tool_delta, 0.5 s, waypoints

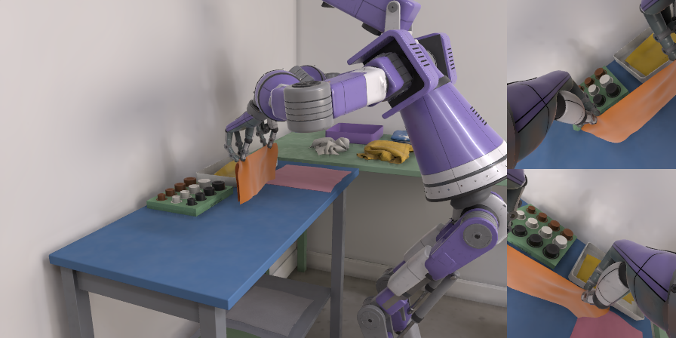R 27 333 1455, -1 100 0, -90 -1 43, 0, tips 15 31 124, 18 44 123, 6 45 63, -11 43 56. L -37 334 1303, 0 100 0, 87 0 -50, 0, tips 12 -47 124, 22 -55 127, 5 -61 123, -13 -51 122. Base. Camera 484, -1 27 96, 100 2 0

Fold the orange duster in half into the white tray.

R445522480500500499500t501515496i502489495m500500501r500500500 L554479480500500499500t504484494i498514495m500500500r500500500
